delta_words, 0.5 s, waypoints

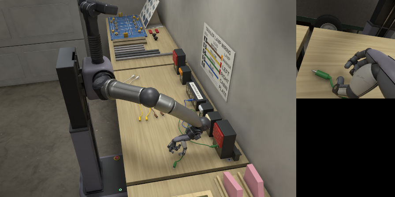R 101 990 896, -21 84 -50, -92 0 38, 13, tips 15 21 91, 14 57 92, 6 36 63, -9 34 55. Base. Camera 1845, -2 59 81, 100 4 0

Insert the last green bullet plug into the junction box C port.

R left 8 down 29 near 38 ccw 6 open 1t500500499i500501500m500500500r500500499 B500500500
